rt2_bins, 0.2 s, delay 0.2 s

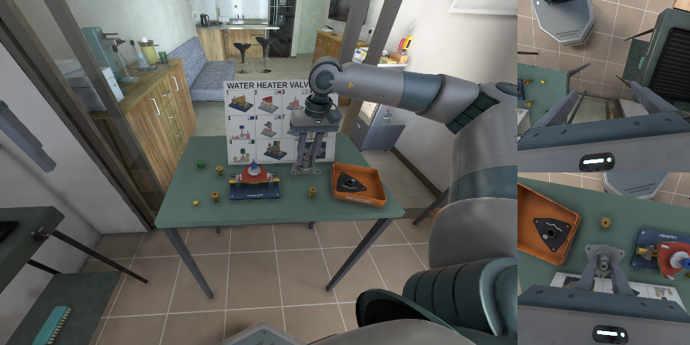R 517 -358 81, 0 0 -100, 33 94 0, 31. L 542 314 236, 0 0 -100, 0 100 0, 128. Camera 132 -32 467, 68 -28 -68, -38 -93 0

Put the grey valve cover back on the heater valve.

0 133 162 143 128 128 128 253 128 128 128 128 128 128 0
